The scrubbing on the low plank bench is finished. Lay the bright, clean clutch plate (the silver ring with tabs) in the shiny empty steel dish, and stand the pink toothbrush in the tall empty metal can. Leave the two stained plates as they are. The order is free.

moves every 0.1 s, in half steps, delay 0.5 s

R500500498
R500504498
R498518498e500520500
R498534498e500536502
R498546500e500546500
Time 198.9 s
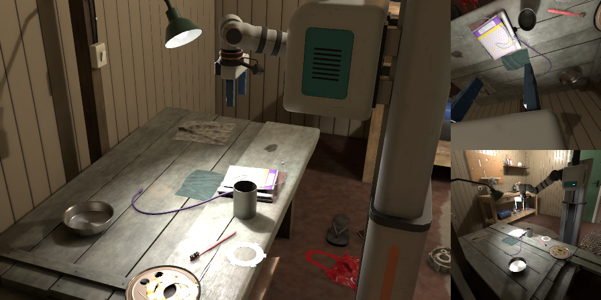C526 R506629576500600500466500406096e572586560

R498550500e499550496
R500548498e499550496
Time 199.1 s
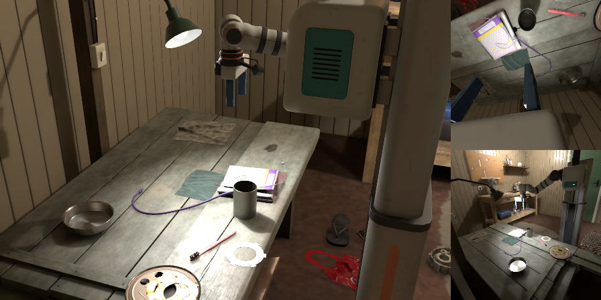C526 R507630576500600500466500406096e572586560

R500540498e500542500
R500528498e503526509
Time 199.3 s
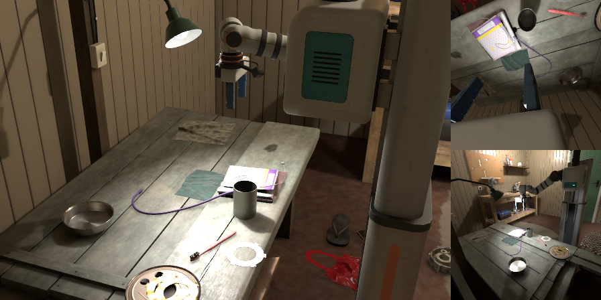C526 R506633576500600500466500406096e572590560

hold
hold
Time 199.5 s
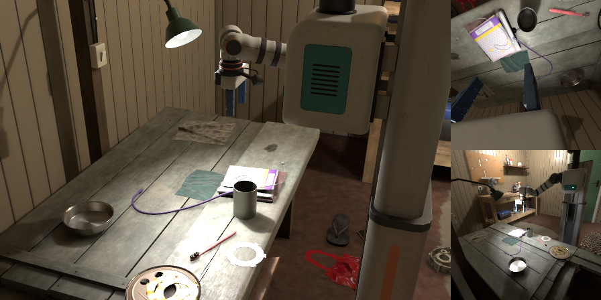C526 R506640577500600499466500406096e571596559

hold
hold
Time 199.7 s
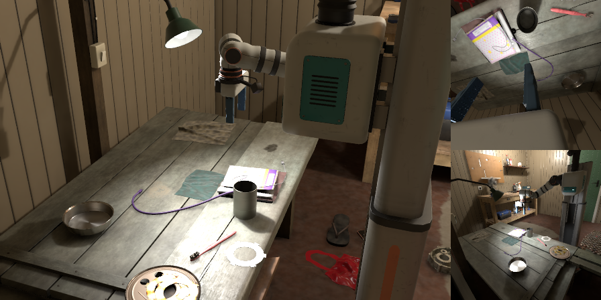C526 R506645576500600500466500406096e571601559

hold
R494512487498512502495
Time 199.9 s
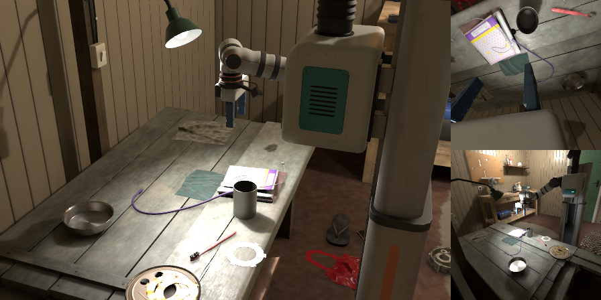C526 R506645577500600500466500406096e572602560

R489526472495528505483
R481544454492550509500
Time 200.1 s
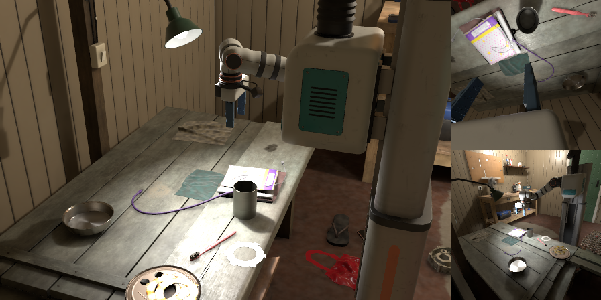C526 R506645576500600500466500406096e572602560

R476560439490568512487
R473572430486578512500
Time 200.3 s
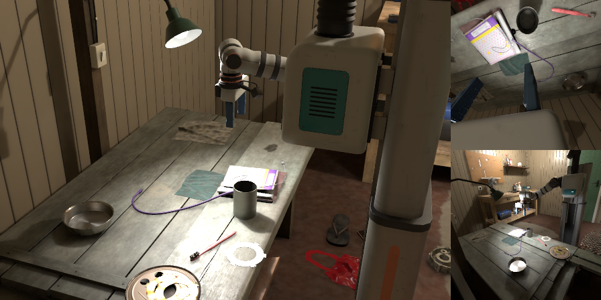C526 R506645577500600500466500406096e572602560

R472576426482582509486
R470578424481582505500
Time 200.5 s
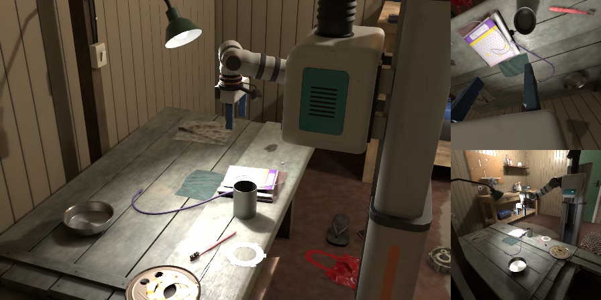C526 R505648574498600498457497410079e571605558

R472578424482580501486
R472578424480578499500
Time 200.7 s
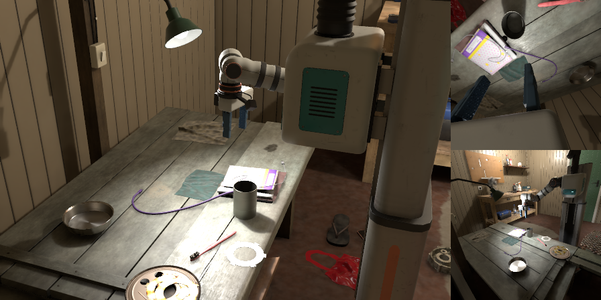C526 R502657566491599495430490429066e572612552

R474576425478576496491
R474576425479574494500
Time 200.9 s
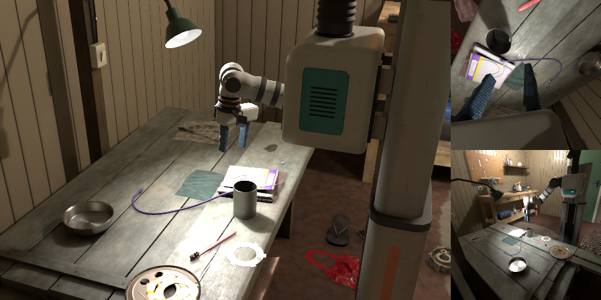C526 R500663559487599492416485449052e570622542

R474576425479572490500
R474576427479568490500
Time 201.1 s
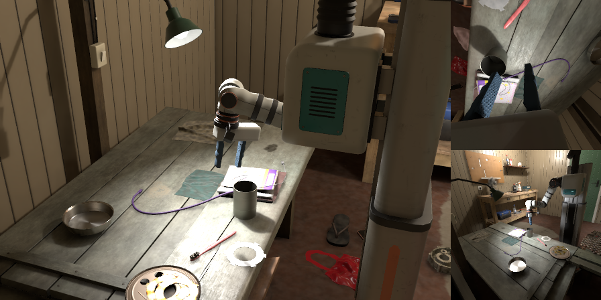C526 R497672551483598489404481478039e567629529

R477576431479560490500
R484570449483544491500
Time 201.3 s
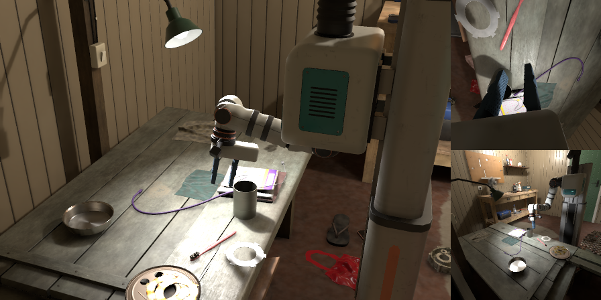C526 R494680543481597486402482509029e563632518

R489562468489528494500
R494548485494514497500
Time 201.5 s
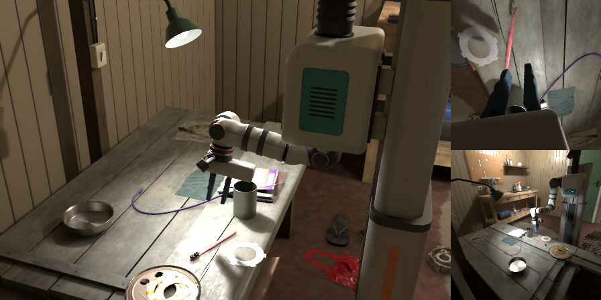C526 R491689535480597484408488537030e560634509

R499530496500504500500
hold
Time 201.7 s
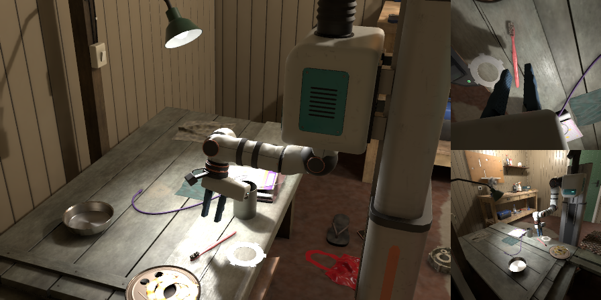C526 R489698527480596481419495558030e556634503

R502502500
R500500500500500500500
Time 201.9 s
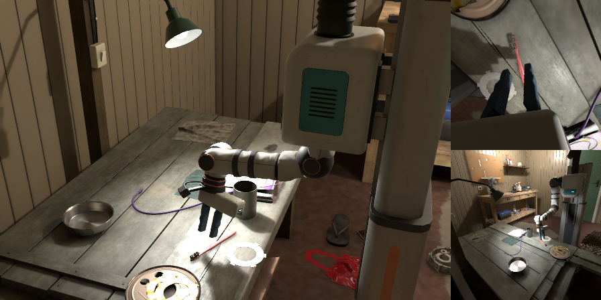C526 R487705523480596479426500568030e554633501

hold
R500500500
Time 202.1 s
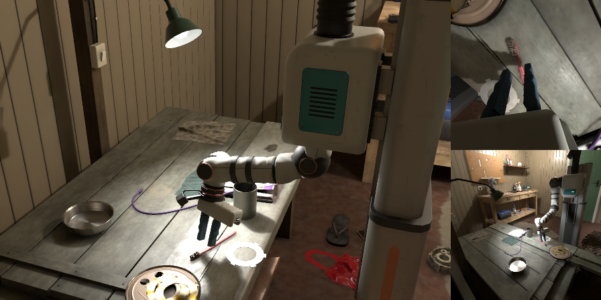C526 R487709522480596479428500569030e552633501

R502504500
R502508498
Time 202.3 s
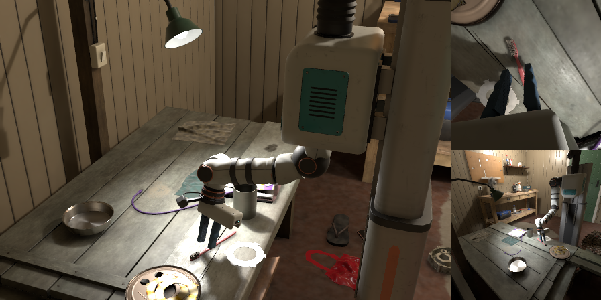C526 R487709522480596479428500569030e553633501

R502510498
R500510498
R500512498
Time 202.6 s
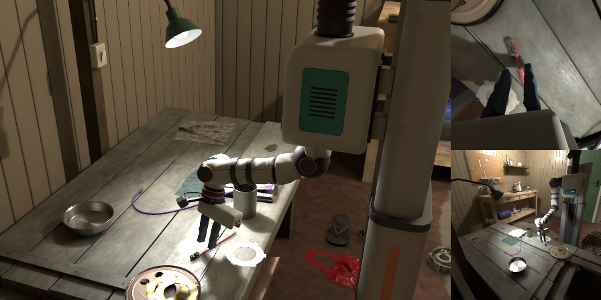C526 R487709523480596479428500569030e553633502

R500510500
R500510500
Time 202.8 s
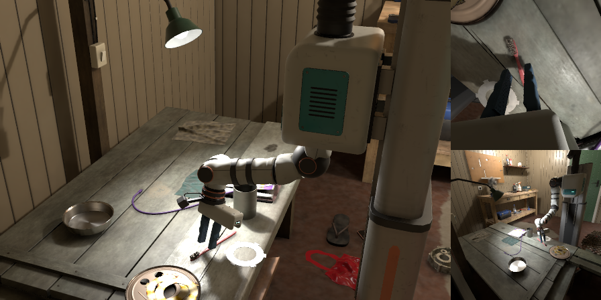C526 R488710523480596479428500569030e553633502

R500510500
R498508498
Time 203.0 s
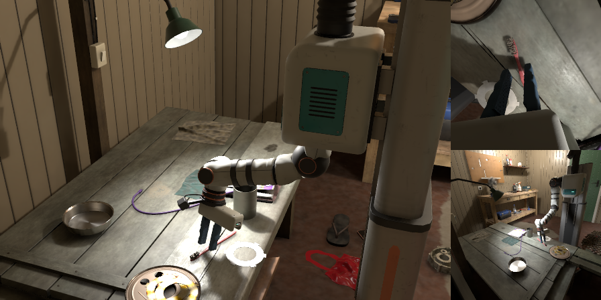C526 R488712522480596479428500569030e552633502

R500508498
R500508498
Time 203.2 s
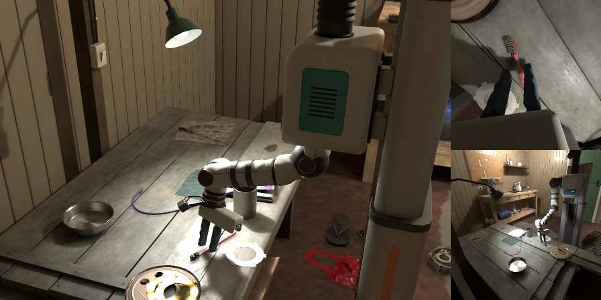C526 R488713522480596479428500569030e552633502

R500500500500500500497
R500500500500500500496
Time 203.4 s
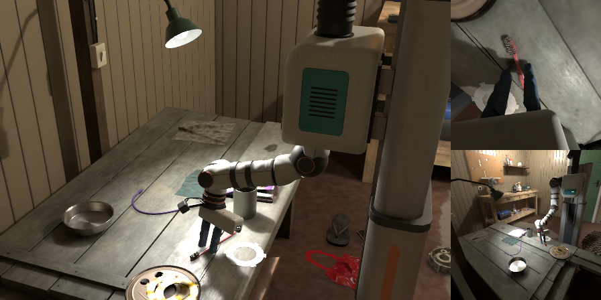C526 R488714523480596479428500569030e551633503

R500500498500500500508
R500500498500500500490
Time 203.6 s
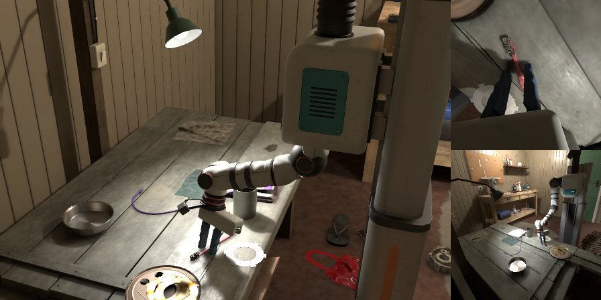C526 R488714522480596479428500569030e551633503

R500500498500500500505
hold
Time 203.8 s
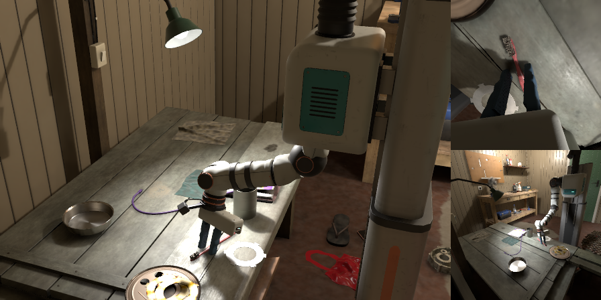C526 R488714523480596479428500569030e551633503

R500500498500500500487
R503500494
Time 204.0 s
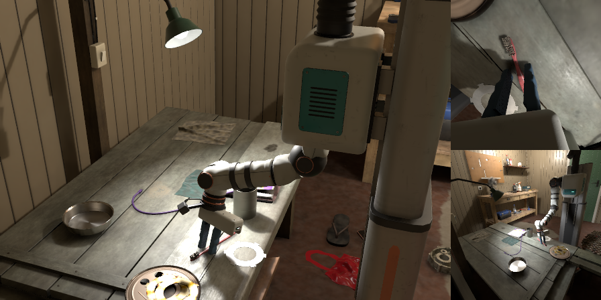C526 R488714523480596479428500569027e551633503

R508500489500500500471
R508500491
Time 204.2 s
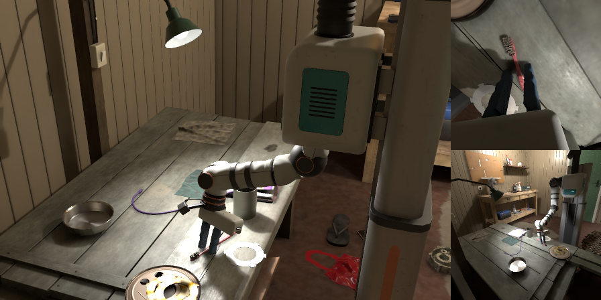C526 R488714523480596479428500569027e551633503

hold
R500502498
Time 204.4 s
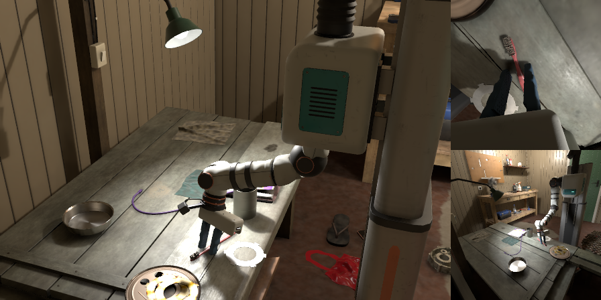C526 R488714522480596479428500569020e551633503

hold
R500496498
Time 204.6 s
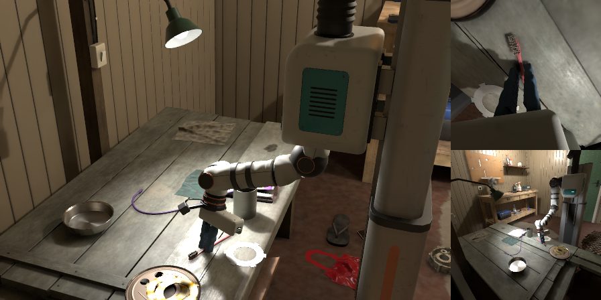C526 R489714521480596479428500569011e552633502

R500488498
R500474500
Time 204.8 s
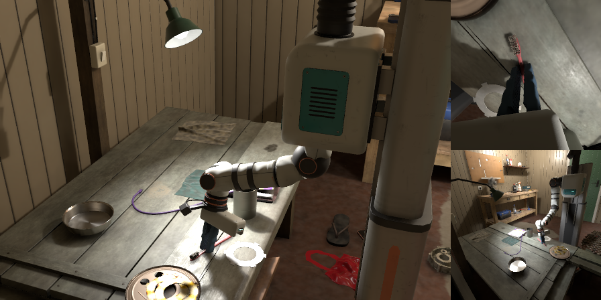C526 R489714521480596479428500569011e553633501

R500462500
R500462498
R500468498
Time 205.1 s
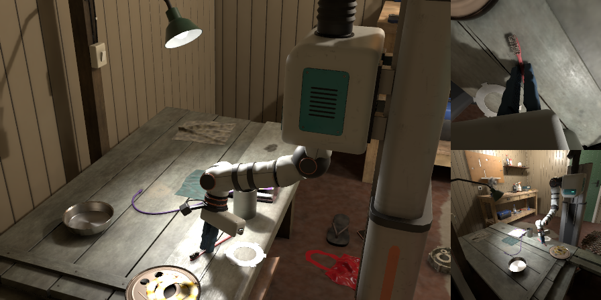C526 R489714521480596479428500569011e553633501

R498480498
hold
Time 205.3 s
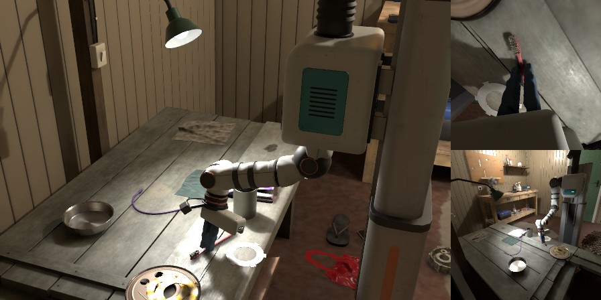C526 R489710521480596479428500569011e554633501

hold
hold
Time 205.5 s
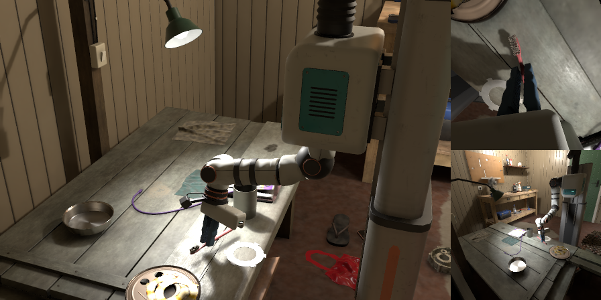C526 R489706521480596479428500569011e555633500

hold
hold
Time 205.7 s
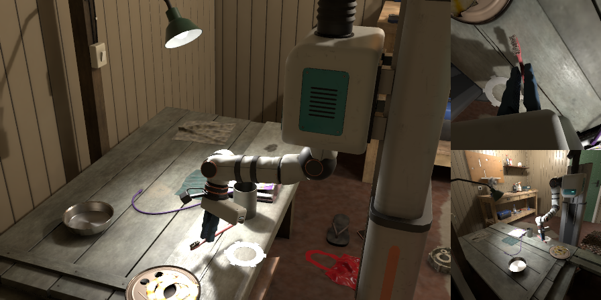C526 R489704521480596479428500569011e556633499

R498500500
hold
hold
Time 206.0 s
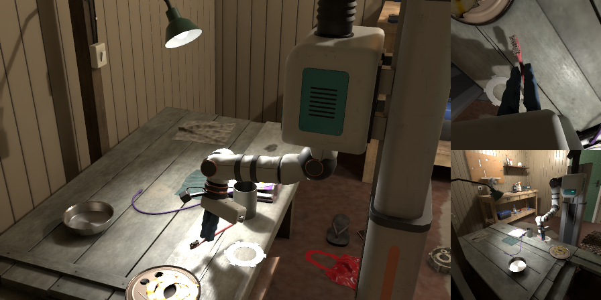C526 R489704521480596479428500569011e556633499

R509488510509488497500
R522474524517474495500
R537456545530458491500
R550442563539442486500
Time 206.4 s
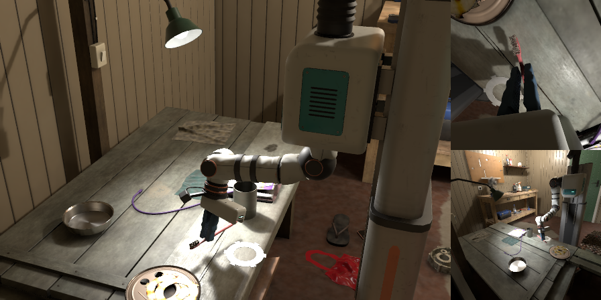C526 R489704521480596479428500569011e556633499

R558434575544430481500
R559434579547424476500
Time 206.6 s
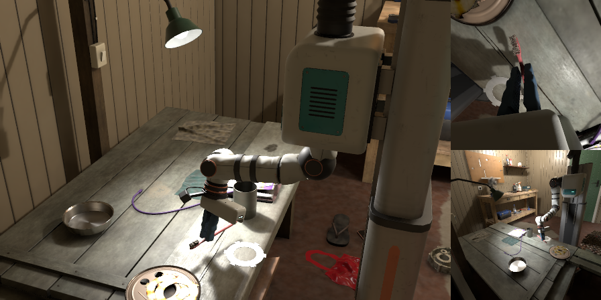C526 R490703523482597481423498564011e556633499

R558436577544422469500
R556440575541422462500
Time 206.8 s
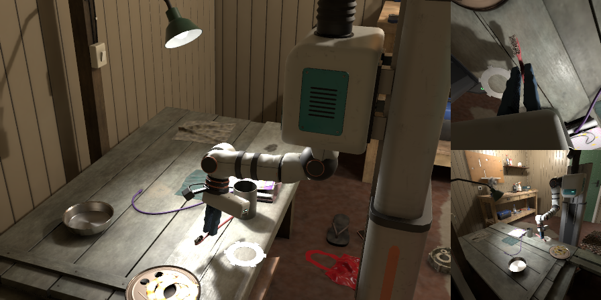C526 R494699527486598488416495554011e558633498

R550440574540422458500
R547440571538422454500
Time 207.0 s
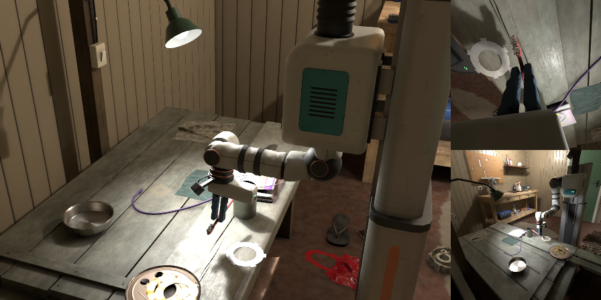C526 R502690537496600505402495521011e560633498

R541442566535424449500
R536444561532428445500
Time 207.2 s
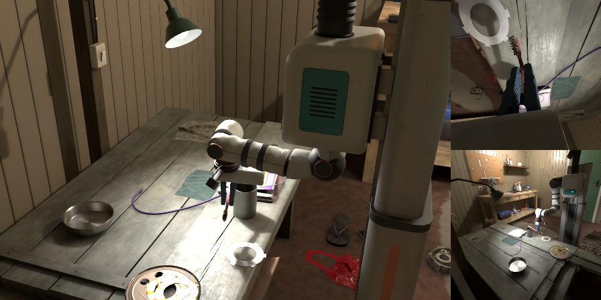C526 R506685543502599516400502498011e561633498

R531446554531430440500
R528448549529432436500
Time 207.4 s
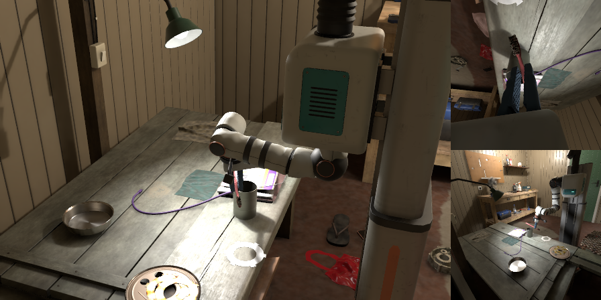C526 R513676553510593536410524464011e563633498

R521450544526436433500
R516456539524440429500
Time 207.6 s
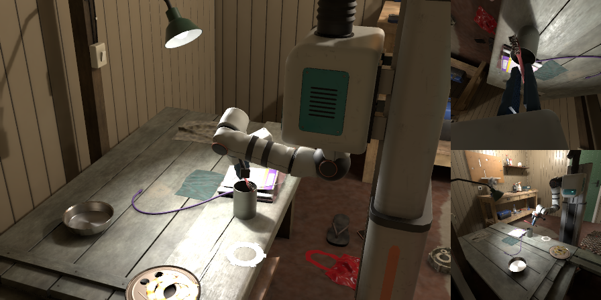C526 R516672559514587547424540449011e565633499

R510460534525444425500
R505466527525446423500
